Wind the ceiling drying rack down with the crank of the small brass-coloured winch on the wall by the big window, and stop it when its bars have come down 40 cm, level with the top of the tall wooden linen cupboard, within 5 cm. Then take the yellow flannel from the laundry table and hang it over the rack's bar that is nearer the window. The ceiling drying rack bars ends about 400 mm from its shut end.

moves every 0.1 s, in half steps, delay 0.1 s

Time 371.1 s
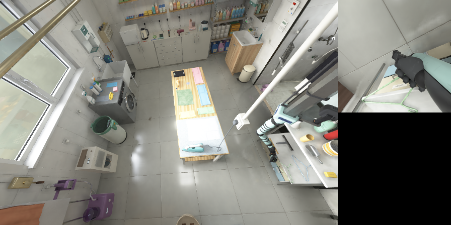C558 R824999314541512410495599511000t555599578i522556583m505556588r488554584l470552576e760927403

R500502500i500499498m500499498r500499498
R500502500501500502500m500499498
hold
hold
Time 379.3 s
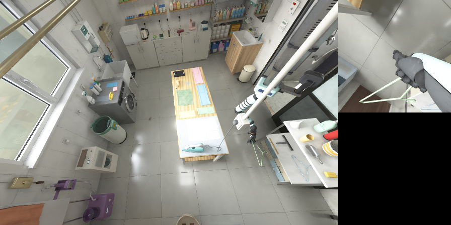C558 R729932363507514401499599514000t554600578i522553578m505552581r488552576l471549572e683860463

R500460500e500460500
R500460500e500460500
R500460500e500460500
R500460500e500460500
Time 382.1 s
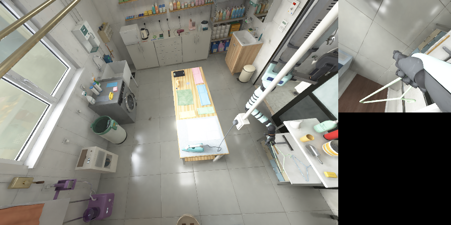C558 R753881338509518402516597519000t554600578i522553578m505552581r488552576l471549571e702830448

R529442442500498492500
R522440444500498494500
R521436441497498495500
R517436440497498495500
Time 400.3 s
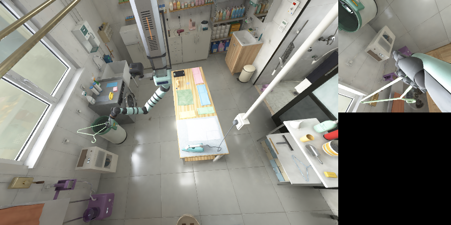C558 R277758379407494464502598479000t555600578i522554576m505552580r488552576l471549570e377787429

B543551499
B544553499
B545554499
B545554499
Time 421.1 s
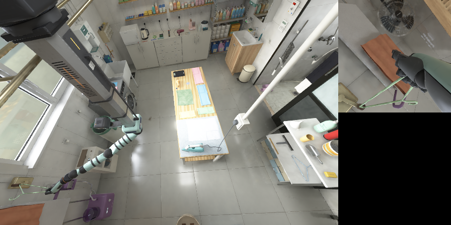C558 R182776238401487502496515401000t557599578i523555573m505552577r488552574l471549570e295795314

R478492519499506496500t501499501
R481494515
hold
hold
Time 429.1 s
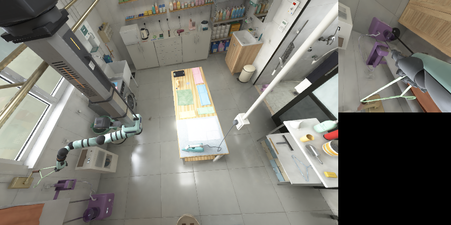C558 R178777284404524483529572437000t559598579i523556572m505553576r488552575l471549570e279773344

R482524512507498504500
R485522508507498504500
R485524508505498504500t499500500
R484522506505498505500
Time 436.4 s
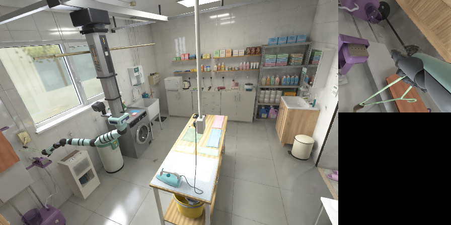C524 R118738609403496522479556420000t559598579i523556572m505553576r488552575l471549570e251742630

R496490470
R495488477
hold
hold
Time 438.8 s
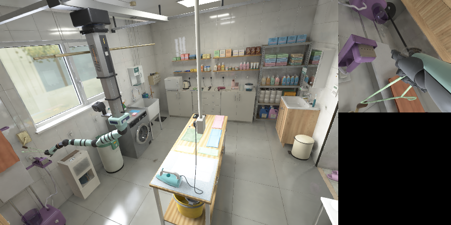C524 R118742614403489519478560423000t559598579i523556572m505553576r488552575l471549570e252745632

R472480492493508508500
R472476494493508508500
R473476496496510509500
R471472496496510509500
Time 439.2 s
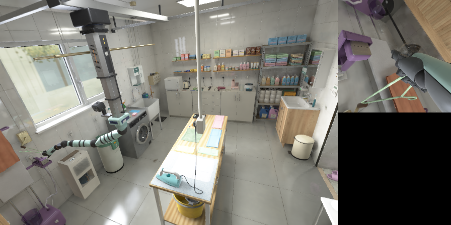C524 R116740609404486523473556421000t559598579i523556572m505553576r488552575l471549570e251743629

R473472496495510507500
R473470498495510507500
R473470499493510508500
R473466499493510508500
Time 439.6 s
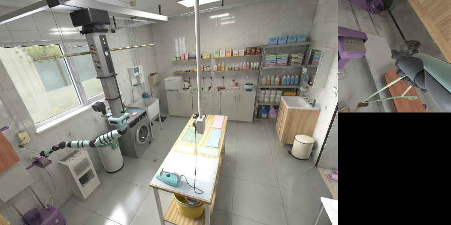C524 R114738605405484525470553421000t559598579i523556572m505553576r488552575l471549570e250739625

R474466501495512507500
R474466503495512505500
R477464505493512506500
hold
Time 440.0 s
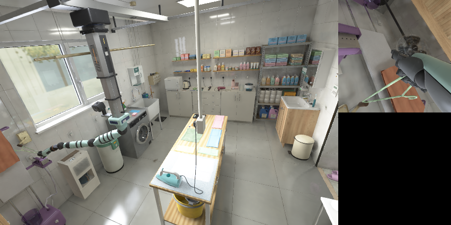C524 R113734601406483529467549420000t559598579i523556572m505553576r488552575l471549570e250735622

hold
hold
R480476521493506506500
R477470519489506506500
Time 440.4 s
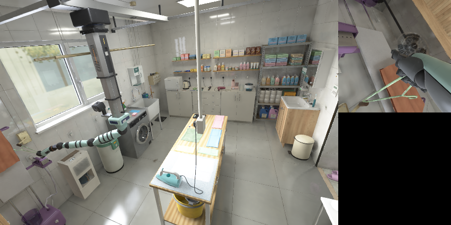C524 R113733600406483530466548419000t559598579i523556572m505553576r488552575l471549570e249734622

R478466521489508506500
R480464523491508506500
R481462524493508506500
R481462524493508506500
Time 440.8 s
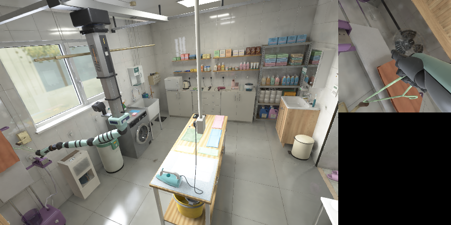C524 R112730600406482530465542416000t559598579i523556572m505553576r488552575l471549570e249732622

R481462524
R481464524495508505500
R479466525495510505500
R481466524495510503500
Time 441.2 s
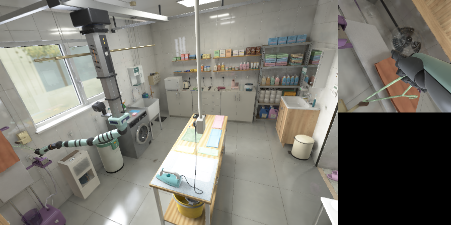C524 R112725600407481530465539415000t559598579i523556572m505553576r488552575l471549570e249731622

R481466524495510503500
R481468524495510503500
hold
hold
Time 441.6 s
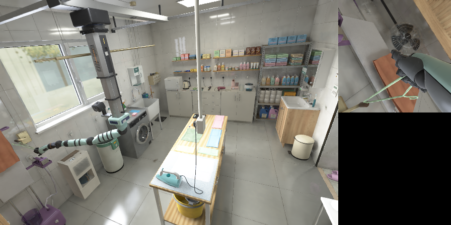C524 R112722600407480532463536414000t559598579i523556572m505553576r488552575l471549570e249729621

hold
hold
R483478524496510503500
R482472522493510504500
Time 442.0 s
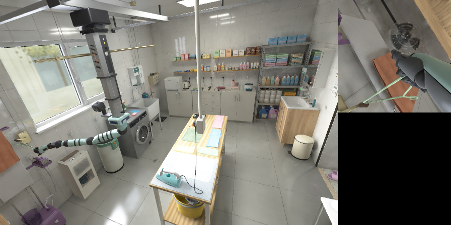C524 R112721600407480532463536415000t559598579i523556572m505553576r488552575l471549570e249730621

R482468522493512504500
R485468524493512504500
R485468524490510502500
R484468522490510502500
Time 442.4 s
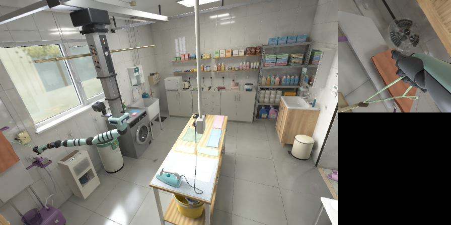C524 R112718599409479534460532414000t559598579i523556572m505553576r488552575l471549570e249729620

R484466522490512502500
R485468524490512502500
R485468524490512502500
R485468524488510502500
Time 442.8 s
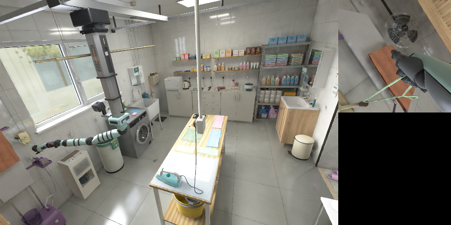C524 R112714599410480538458527413000t559598579i523556572m505553576r488552575l471549570e249727619

R485468526488510502500
R485470528488512502500
R485474526
hold
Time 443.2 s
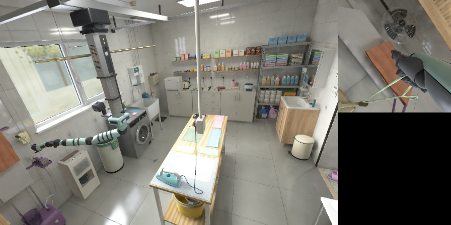C524 R112710599411481541456520413000t559598579i523556572m505553576r488552575l471549570e249726618

hold
hold
R485482524494508501500
R486476523490510500500
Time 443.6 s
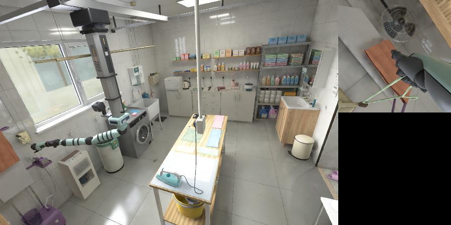C524 R112710599411481541455520413000t559598579i523556572m505553576r488552575l471549570e249725618

R486470523490512500500
R489468525489512498500
R489466527491512496500
R490466529493512495500
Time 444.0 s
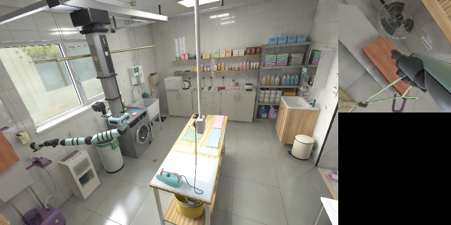C524 R112706598412484545453514413000t559598579i523556572m505553576r488552575l471549570e249722616

R490468531495512495500
R492468530495510495500
R492468532494510493500
R494470532496510493500
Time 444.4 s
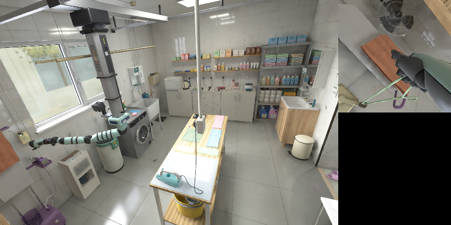C524 R113700600413488548450514414000t559598579i523556572m505553576r488552575l471549570e249718615

R494472532496508493500
R494476532497508495500
R492482530497508496500
hold
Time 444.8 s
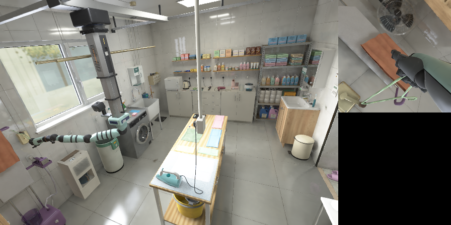C524 R114696601414492550449515415000t559598579i523556572m505553576r488552575l471549570e249716615

hold
Rt501499500
hold
hold
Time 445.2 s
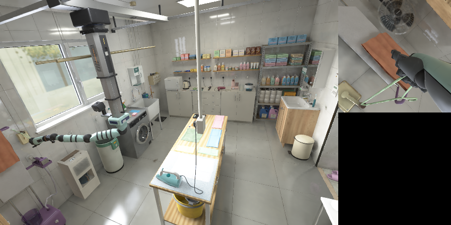C524 R114696602414493551449515415000t559598579i523556572m505553576r488552575l471549570e249716614

R493490526499504496500
R496484531501504494500
R497482535501506494500
R496484538501506494500
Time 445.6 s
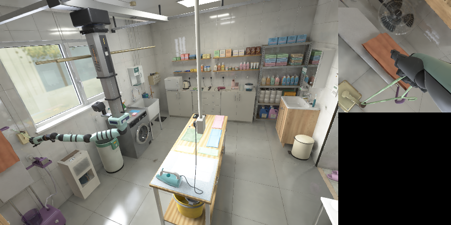C524 R115694603414494551449517415000t560597579i523556572m505553576r488552575l471549570e248716615

R496484538501506494500
R496484540501506494500
R495486542501506494500
R495488544500506492500
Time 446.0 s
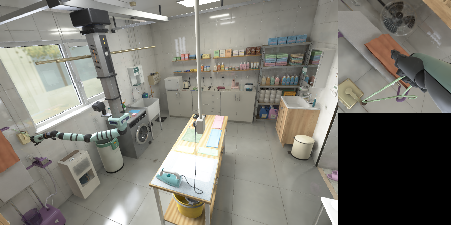C524 R117691607414498550450521416000t560597579i523556572m505553576r488552575l471549570e248716617

R495488544500506492500
R495488542501504494500
R495490544502504491500
R495492544502504491500t499501500
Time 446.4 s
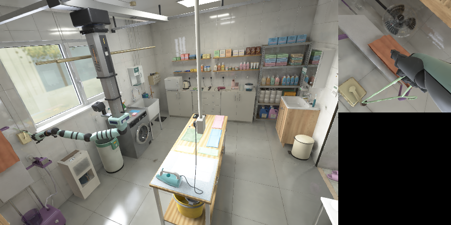C524 R119689610413501549452524416000t560597579i523556572m505553576r488552575l471549570e248715620

R495492544502504491500
R495496544504504491500
R495496544504504491500
R495496542504504491500
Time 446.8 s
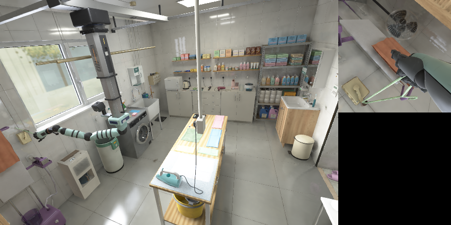C524 R121688615413505548455530416000t559598579i523556572m505553576r488552575l471549570e247715623

R493496542504504491500
R493498542506504489500
R495500544506502489500
R495500542508502488500
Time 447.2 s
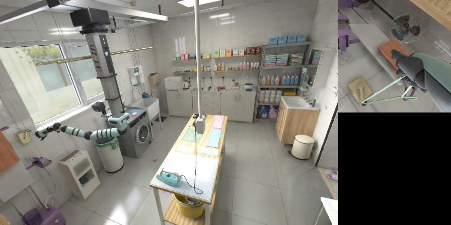C524 R123687620412509547459537417000t559598579i523556572m505553576r488552575l471549570e247712627

R495502542508500490500
R494502538508500490500
R490504533
hold
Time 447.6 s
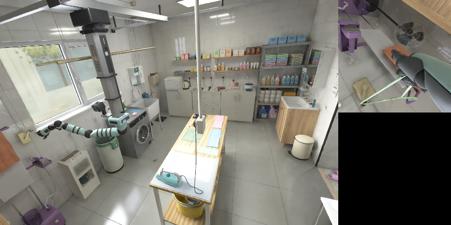C524 R125687624412513545464545418000t559598579i523556572m505553576r488552575l471549570e246709630

Rt501499500
hold
hold
hold
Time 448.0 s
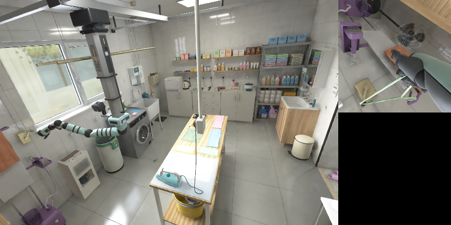C524 R125687625412513546464545418000t560598579i523556572m505553576r488552575l471549570e246709630

R489502525504502497500
R492502532507500492500
R493502536511498492500
R493506536511498492500
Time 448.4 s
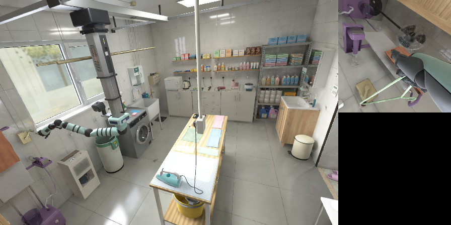C524 R125687627412515545467549419000t560597579i523556571m505553576r488552575l471549570e246706633

R496508538510498490500
R494508540510498490500
R493510536511498492500
R493512536511498492500
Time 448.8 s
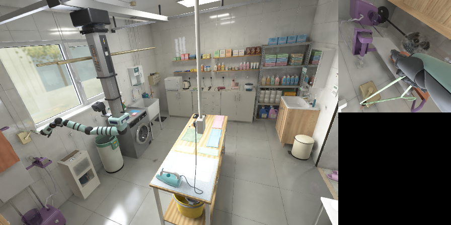C524 R127688631411518542475557422000t560597579i523556571m505553576r488552575l471549570e247701637

R495514536511496492500
R495512534509496494500
R494514532509496494500
R492516532509496494500
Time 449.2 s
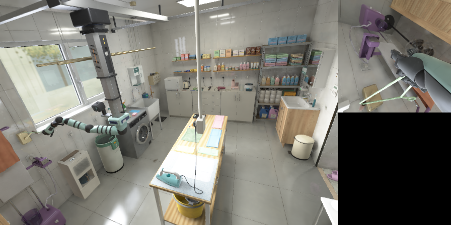C524 R128690635410521539482564425000t560597579i523556571m505553576r488552575l471549570e248697641

R492516530509498494500
R494516528509498496500
R494518528509496496500
R492520528507496496500
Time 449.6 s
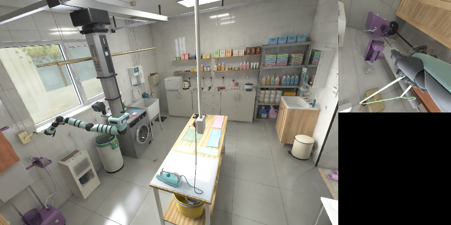C524 R130693638410523537489570429000t560597579i523556571m505553576r488552575l471549570e248695643

R491520524508496498500
R492520522508494498500
R492520522510494498500
R490518522510496498500
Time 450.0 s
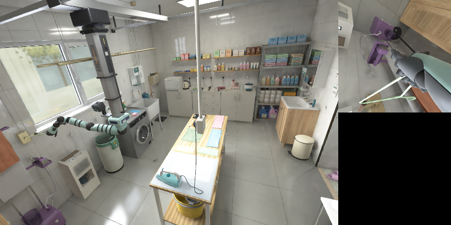C524 R130697641409524533495574433000t560597579i523556571m505553576r488552575l471549570e248694646

R490520519508496498500
R490520519508496500500
R491522516508494500500
R491520514506496501500
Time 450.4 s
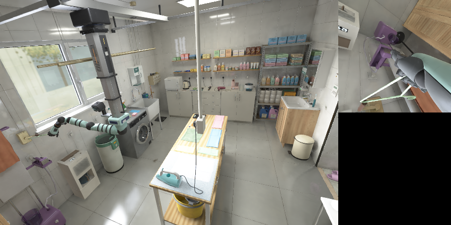C524 R131702643408525531500578437000t560597579i523556572m505553576r488552575l471549570e248695647

R488512513505498503500
hold
hold
R489500506t499501500
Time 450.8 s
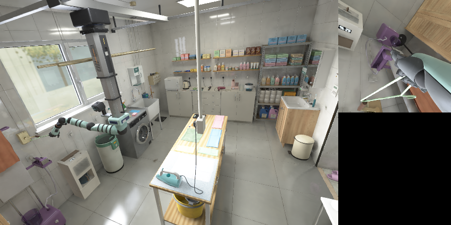C524 R131704644408525529502579439000t560597579i523556572m505553576r488552575l471549570e248696648

R489502506
R489510508505498503500
R490518510508496500500
R490520510509496502500
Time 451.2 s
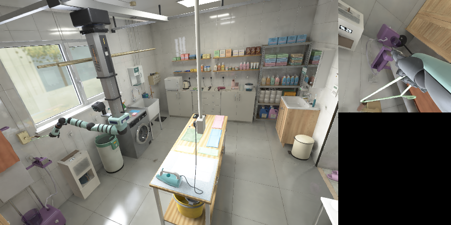C524 R131706644407525528504581441000t559598579i523556572m505553576r488552575l471549570e248697648

R489520508507496503500
R489524508507496503500
R489522508507496503500
R489522506505496503500
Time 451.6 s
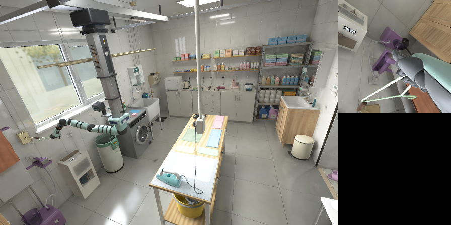C524 R131710645406524525507583445000t559598579i523556572m505553576r488552575l471549570e248702648

R489522504505496505500
R489522504505496505500
R488522502505496503500
R486520503503498505500
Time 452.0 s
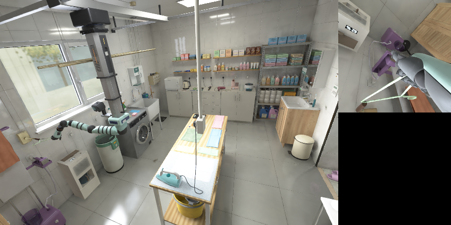C524 R131715644405523522509585449000t559598579i523556572m505553576r488552575l471549570e247707649

R486522501501498506500
R487524499501498506500
R487520499501498506500
R487520497501498506500
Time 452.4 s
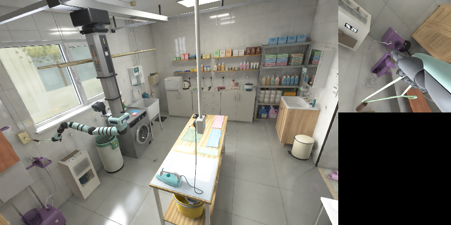C524 R130720643404521520508586449000t559598579i523556572m505553576r488552575l471549570e247713649

R485520497502498508500
R485522497500500508500
R487520497497500507500
R485518495497500507500
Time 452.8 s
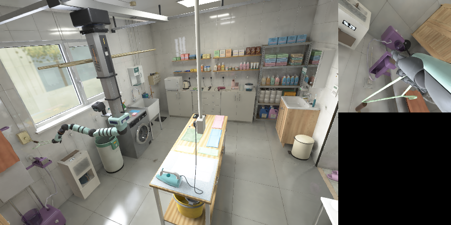C524 R129724641403518518507586449000t559598579i523556572m505553576r488552575l471549570e247719648

R485518495498500509500
R484518493498500509500
R482516492498500509500
R482514492496500509500
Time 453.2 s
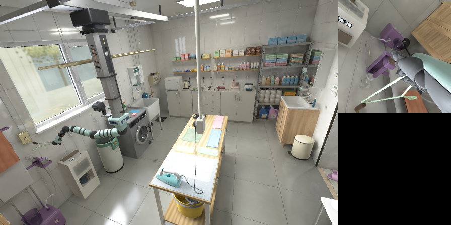C524 R128729639402515516504585448000t559598579i523556572m505553576r488552575l471549570e247726647

R482514492495502507500
R485506497
R486500501499502504500
hold
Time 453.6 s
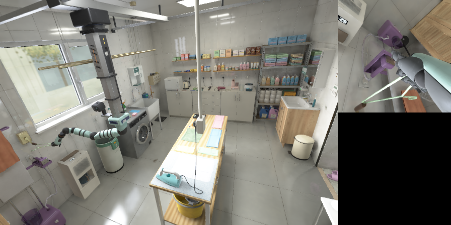C524 R127731637402513515502584446000t559598579i523556572m505553576r488552575l471549570e248729646

hold
R489508488493506506500
R488520472486510509500
R491522465486512509500
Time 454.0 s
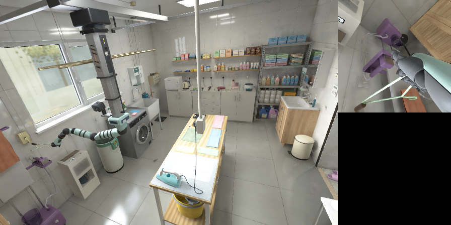C524 R127733634402511517499581441000t559598579i523556572m505553576r488552575l471549570e249734644

R494516471487510507500
R500508480495506503500
R507504486502502500500
R503500475
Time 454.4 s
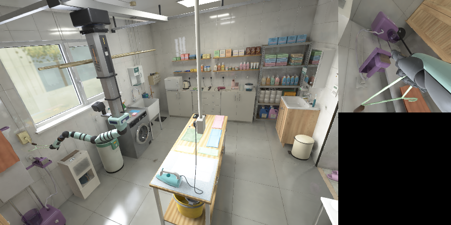C524 R127736629403510522494578438000t559598579i523556572m505553576r488552575l471549570e250739640

R495498466
R495498477
hold
hold
